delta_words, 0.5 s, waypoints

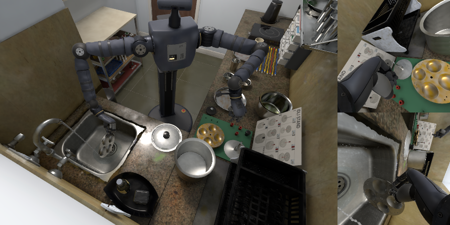R -380 985 536, -3 65 -76, 100 9 4, 0, tips 17 43 123, 20 54 126, 2 51 124, -12 47 120, -28 51 109. L 379 824 545, 0 100 0, -35 0 94, 0, tips 21 -44 80, 18 -48 125, 6 -44 75, -10 -40 66, -22 -39 60. Base. Camera 1028, 1 81 59, 100 -1 0

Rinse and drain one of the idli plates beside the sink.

R right 16 up 32 near 5 tipnear 12 ccw 15 tipleft 10t501537477i499471484m502491495r501496498l500500500 L right 0t500500500i500499500m500499499r500500500l500500500 B500500500
